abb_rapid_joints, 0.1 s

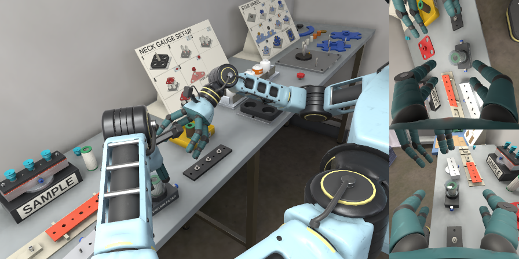R joints 52 12 -44 89 -100 68 -124, 508 113 142, 6 86 -51, 100 -8 0, 103, tips 19 -60 131, 19 60 131, -19 60 132, -19 -59 131. L joints 85 81 -71 123 -83 69 -159, 469 244 171, 41 -37 -84, -82 27 -51, 64, tips 19 40 131, 19 -40 131, -19 -40 131, -19 39 131. Torso joints 646. Base. Camera 28 540 608, 58 -60 -56, -76 -65 -9
T_ROB_R: MoveAbsJ [51.6,12.5,-43.9,89.3,-100.5,67.5,-124.3], vmax, fine, tool0;
T_ROB_R: g_MoveTo 103.4;
T_ROB_R: Set_thumb [18.6,-59.9,131.3];
T_ROB_R: Set_index [18.6,59.7,131.0];
T_ROB_R: Set_middle [-18.6,59.6,131.6];
T_ROB_R: Set_ring [-18.6,-59.5,131.2];
T_ROB_L: MoveAbsJ [85.2,81.3,-70.8,122.9,-82.7,69.1,-159.3], vmax, fine, tool0;
T_ROB_L: g_MoveTo 63.8;
T_ROB_L: Set_thumb [18.7,40.3,131.0];
T_ROB_L: Set_index [18.6,-39.7,130.8];
T_ROB_L: Set_middle [-18.6,-40.3,131.1];
T_ROB_L: Set_ring [-18.6,39.3,130.6];
Set_torso [645.6];
Set_base [0.0,0.0,0.0];

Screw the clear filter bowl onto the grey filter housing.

T_ROB_R: MoveAbsJ [54.2,13.4,-44.1,90.8,-101.3,69.9,-120.0], vmax, fine, tool0;
T_ROB_R: g_MoveTo 103.7;
T_ROB_R: Set_thumb [18.6,-60.1,131.2];
T_ROB_R: Set_index [18.6,60.6,131.4];
T_ROB_R: Set_middle [-18.6,59.4,131.3];
T_ROB_R: Set_ring [-18.6,-59.1,131.3];
T_ROB_L: MoveAbsJ [82.5,94.0,-71.1,128.6,-75.8,53.9,-167.9], vmax, fine, tool0;
T_ROB_L: g_MoveTo 63.9;
T_ROB_L: Set_thumb [18.7,40.5,130.9];
T_ROB_L: Set_index [18.6,-40.2,131.2];
T_ROB_L: Set_middle [-18.6,-40.0,131.1];
T_ROB_L: Set_ring [-18.6,39.6,130.6];
Set_base [-0.1,-0.1,0.0];
